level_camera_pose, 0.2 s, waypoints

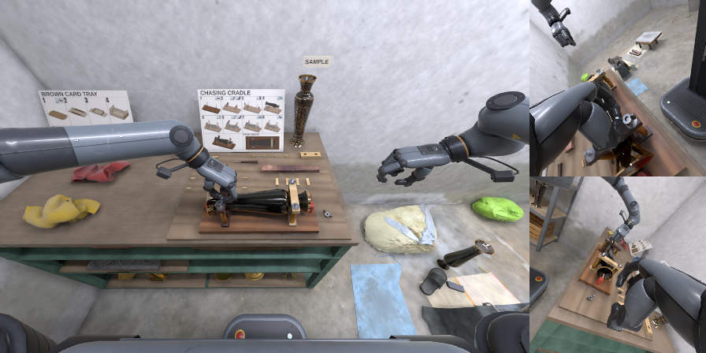R 353 379 332, -23 97 5, -96 -24 17, 17, tips 17 23 107, 26 70 109, 6 44 75, -13 40 66. L -124 443 318, -5 100 -8, -99 -4 11, 0, tips 17 -37 107, 24 -52 108, 6 -45 64, -14 -42 56. Base. Head 0 47. Camera 600, 0 73 68, 100 0 0
R588595333477597505404476517017t500500500i500500500m500500500r500500500 L469611329495600492401496511000t500500500i500500500m500500500r500500500 B500500500 E500500

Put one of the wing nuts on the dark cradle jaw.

Rm500500499 L469611330t501495498i499504498r500501500
